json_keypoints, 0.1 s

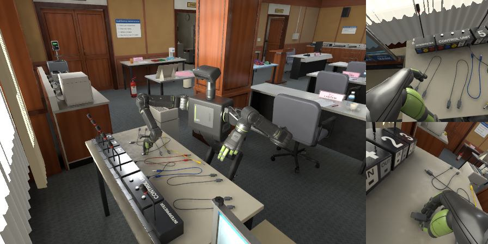R 391 -291 817, 16 -6 -99, -37 -93 0, 13, tips 15 31 125, 23 61 126, 6 58 125, -10 40 66, -22 39 60. L 380 344 1078, -33 -36 -87, -93 -1 36, 96, tips 15 12 123, 23 -106 124, 6 -106 125, -10 -40 66, -21 -39 60. Base. Camera 1225 779 1642, -69 -60 -40, -65 76 0
{"right": {"points": [372.1, -284.0, 934.9, 397.0, -276.0, 816.6, 384.5, -307.0, 816.6], "thumb": [15.5, 31.4, 124.8], "index": [23.5, 61.3, 125.8], "middle": [6.4, 58.4, 125.5], "ring": [-10.2, 40.4, 66.2], "little": [-21.8, 39.0, 59.7]}, "left": {"points": [419.0, 387.5, 1182.9, 325.4, 343.7, 1098.7, 433.8, 345.1, 1057.4], "thumb": [15.1, 12.3, 123.0], "index": [23.2, -105.6, 124.3], "middle": [6.0, -106.2, 125.3], "ring": [-9.7, -40.3, 66.2], "little": [-21.5, -38.5, 59.9]}, "base": [0.0, 0.0, 0.000]}

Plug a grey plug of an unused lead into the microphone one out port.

{"right": {"points": [372.2, -283.9, 934.3, 396.8, -276.7, 816.0, 385.0, -305.9, 816.0], "thumb": [14.6, 31.0, 124.6], "index": [23.5, 55.3, 125.8], "middle": [6.4, 59.4, 125.5], "ring": [-10.2, 39.9, 66.4], "little": [-21.5, 38.9, 59.8]}, "left": {"points": [419.1, 387.3, 1182.9, 325.6, 343.6, 1098.7, 433.9, 345.0, 1057.4], "thumb": [15.1, 12.0, 123.1], "index": [22.6, -105.7, 124.2], "middle": [5.5, -106.2, 125.3], "ring": [-9.7, -40.3, 66.1], "little": [-21.3, -38.5, 59.8]}, "base": [-0.2, -0.1, 0.000]}
